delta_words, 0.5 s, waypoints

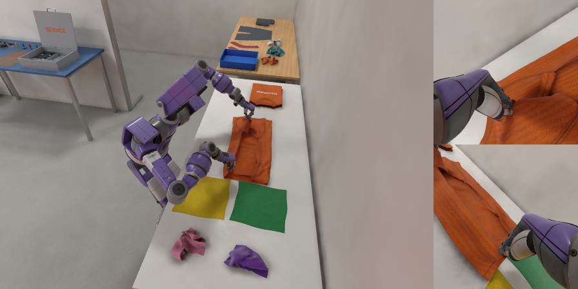R 91 1071 1034, 13 99 3, 97 -14 22, 0, tips 13 50 122, 22 46 124, 1 50 127, -13 47 122. L 254 1067 1529, 5 100 0, -100 5 1, 0, tips 15 -38 125, 22 -51 126, 4 -45 125, -13 -47 122. Base. Camera 1956, 1 66 75, 100 -2 0

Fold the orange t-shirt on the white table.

R right 33 down 22 near 8 tipaway 1 cw 1 tipright 4t506529483i496481490m504487493r500500500 L right 28 down 12 near 4 tipright 2t505461479i496525488m501510494r500500500 B500500500
